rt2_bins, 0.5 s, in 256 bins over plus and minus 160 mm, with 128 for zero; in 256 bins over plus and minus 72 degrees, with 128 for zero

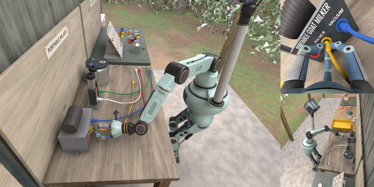R 580 547 881, 96 17 -21, -16 -26 -95, 11, tips 0 -12 146, 13 9 146, -10 7 146. Base. Camera 291 1057 1607, 10 -77 -63, -98 -19 8

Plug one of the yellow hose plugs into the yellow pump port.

0 138 131 127 128 128 128 190 128 128 128 128 128 128 128 128 128 128 128 128
